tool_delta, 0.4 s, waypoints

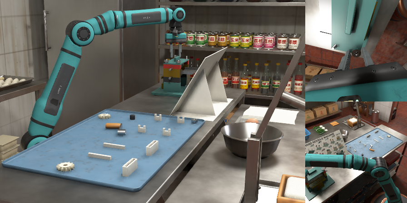R 128 306 2257, 1 100 0, -99 1 -12, 34. Base. Camera 495, 0 25 97, 100 0 0

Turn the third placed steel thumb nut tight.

R501500500500500378500 B500500500
